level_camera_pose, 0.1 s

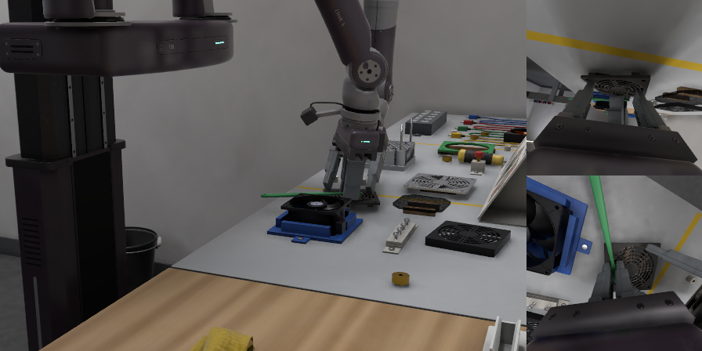R 155 310 1186, -8 99 11, -15 -12 98, 11. L 160 309 1234, -29 70 -65, 91 0 -41, 71. Base. Camera 1163, 0 23 97, 100 0 0
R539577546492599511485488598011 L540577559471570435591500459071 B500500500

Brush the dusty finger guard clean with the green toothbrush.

R535578546492599511485488598000 L540579558472571436591499459071
